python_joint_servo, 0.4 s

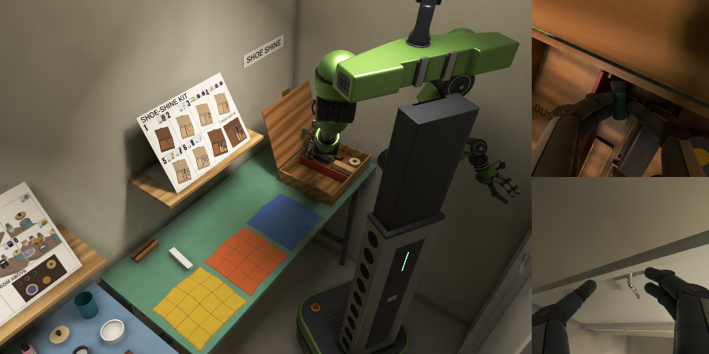R joints 99 -26 126 -28 -77 83, -139 -489 1091, -94 -16 -29, -32 27 91, 66, tips 0 -42 145, 12 41 147, -12 41 146. L joints -29 29 47 -7 -46 165, 609 -12 896, 0 32 -95, 74 -63 -21, 19, tips 0 19 146, 12 -17 146, -12 -17 147. Torso joints 808. Base. Camera -888 858 2240, 70 -29 -66, -38 -92 0
right.servo_j([1.724, -0.449, 2.201, -0.497, -1.350, 1.446])
right.gripper.move(0.066)
right.move_thumb(0.000, -0.042, 0.145)
right.move_index(0.012, 0.041, 0.147)
right.move_middle(-0.012, 0.041, 0.146)
left.servo_j([-0.499, 0.514, 0.815, -0.122, -0.808, 2.885])
left.gripper.move(0.019)
left.move_thumb(0.000, 0.019, 0.146)
left.move_index(0.012, -0.017, 0.146)
left.move_middle(-0.012, -0.017, 0.147)
torso.move(0.808)
base.move(0.000, 0.000, 0.000)

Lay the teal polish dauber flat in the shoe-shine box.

right.servo_j([1.723, -0.450, 2.202, -0.497, -1.350, 1.447])
right.move_thumb(0.000, -0.043, 0.145)
left.servo_j([-0.497, 0.509, 0.817, -0.117, -0.803, 2.883])
left.gripper.move(0.011)
left.move_thumb(0.000, 0.013, 0.146)
left.move_index(0.012, -0.014, 0.147)
left.move_middle(-0.012, -0.012, 0.147)
